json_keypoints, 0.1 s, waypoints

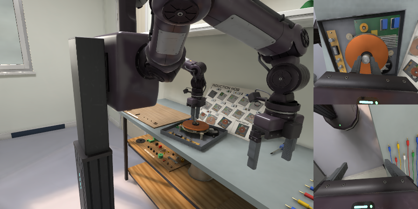R 201 -521 212, 0 0 -100, 97 -25 0, 110. L 492 16 106, -1 1 -100, 100 0 -1, 25. Base. Camera -275 -693 466, 55 79 -27, 83 -56 2
{"right": {"points": [201.4, -520.8, 332.0, 138.5, -505.0, 211.9, 264.4, -537.5, 212.1]}, "left": {"points": [493.1, 15.3, 225.9, 514.9, 16.1, 105.8, 469.9, 16.1, 106.0]}, "base": [0.0, 0.0, 0.000]}

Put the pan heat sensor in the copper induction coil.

{"right": {"points": [200.5, -521.2, 332.3, 138.6, -504.7, 211.8, 264.7, -536.6, 212.8]}, "left": {"points": [496.2, 9.5, 226.2, 518.5, 9.0, 106.3, 475.0, 8.9, 106.1]}, "base": [0.0, -0.3, 0.000]}
